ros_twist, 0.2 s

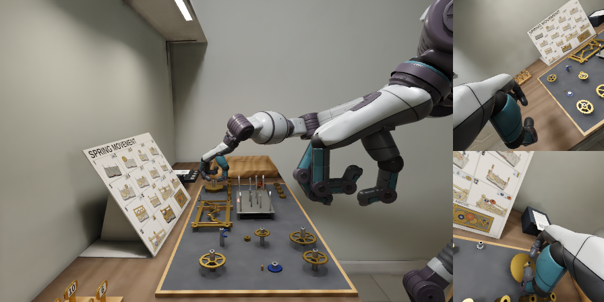R 879 -249 50, -1 0 -100, 91 -41 -1, 13, tips 24 34 133, 26 81 135, 9 54 93. L 637 473 211, 0 0 -100, -100 9 0, 18, tips 24 -32 133, 26 -85 135, 8 -55 93. Base. Camera 794 851 357, 3 -99 -16, -100 -2 -3

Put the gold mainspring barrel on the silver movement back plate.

right_twist: {linear: {x: -0.001, y: -0.001, z: -0.042}, angular: {x: 0.00, y: 0.00, z: 0.00}}
right_gripper: {position: 0.011}
right_thumb: {thumb_x: 0.000, thumb_y: 0.000, thumb_z: 0.000}
right_index: {index_x: -0.001, index_y: -0.009, index_z: 0.005}
right_middle: {middle_x: 0.000, middle_y: 0.000, middle_z: 0.000}
left_twist: {linear: {x: 0.000, y: 0.000, z: 0.000}, angular: {x: 0.00, y: 0.00, z: 0.00}}
left_gripper: {position: 0.017}
left_thumb: {thumb_x: 0.000, thumb_y: 0.000, thumb_z: 0.000}
left_index: {index_x: 0.000, index_y: 0.000, index_z: 0.000}
left_middle: {middle_x: 0.000, middle_y: 0.000, middle_z: 0.000}
cmd_vel: {linear: {x: 0.000, y: 0.000}, angular: {z: 0.00}}
